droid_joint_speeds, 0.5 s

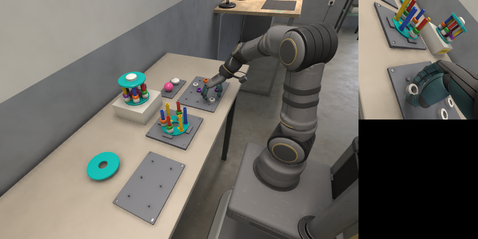R joints 13 6 -38 117 48 61 -106, 362 -199 28, 0 0 -100, 88 48 0, 30, tips 13 19 104, 17 61 105, 3 61 105. Torso joints 434. Base. Camera 163 454 545, 36 -63 -68, -90 -44 -7

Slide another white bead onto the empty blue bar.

[0.00, 0.01, 0.00, 0.01, 0.01, -0.01, -0.01, 0.80, 0.000, 0.006, 0.000, 0.000, -0.010, 0.000, 0.001, -0.007, 0.000, 0.000, 0.000, 0.000, 0.000]
